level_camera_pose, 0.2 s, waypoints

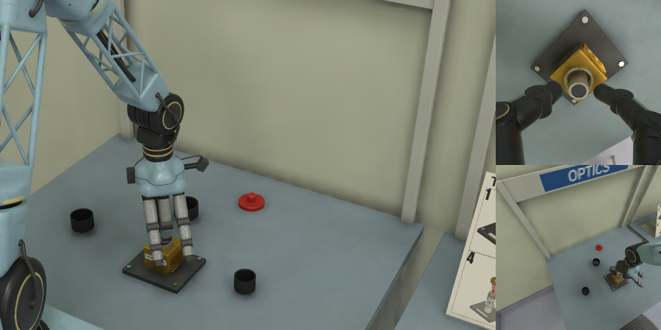R -164 949 1283, 0 100 1, 27 1 -96, 36, tips 0 -31 175, 30 124 157, 0 29 178, -30 123 158. Base. Camera 1063, 1 53 85, 100 -2 0
R459737571500600501527501404036t500500500i500500500m500500500r500500500 B500500500

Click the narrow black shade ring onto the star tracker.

R462733569501600502530501404040t500497500m500503500r500502498
